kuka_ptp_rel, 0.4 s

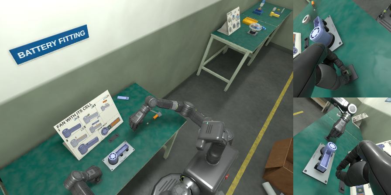R joints 83 17 -58 81 101 -65 -35, 522 83 157, 0 34 -94, 0 94 34, 0, tips 14 39 124, 17 51 125, 6 44 68, -10 41 61, -21 40 55. L joints 70 65 -54 69 112 -94 -87, 480 434 26, 0 0 -100, -1 100 0, 1, tips 15 -35 125, 16 -58 125, 6 -44 71, -10 -40 63, -21 -39 57. Torso joints 194. Base. Camera 94 526 1177, 42 -52 -74, -72 -69 8

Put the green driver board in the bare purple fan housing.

R: PTP_REL {A1 -0.02, A2 0.05, A3 0.02, A4 0.06, A5 0.01, A6 0.01, A7 0.01}
R: GRIP(0.2)
L: PTP_REL {A1 3.43, A2 -0.06, A3 1.36, A4 1.97, A5 -0.08, A6 -3.13, A7 4.42}
L: GRIP(0.3)
